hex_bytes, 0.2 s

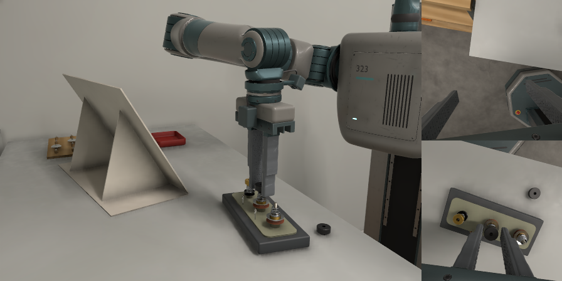R 95 280 701, 0 100 0, 44 0 -90, 34. L 403 164 466, 0 100 0, -62 0 79, 128. Base. Camera 361, 0 26 97, 100 1 0

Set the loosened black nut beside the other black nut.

8008008007F67FCD5EBCA800800800800800800000800800800
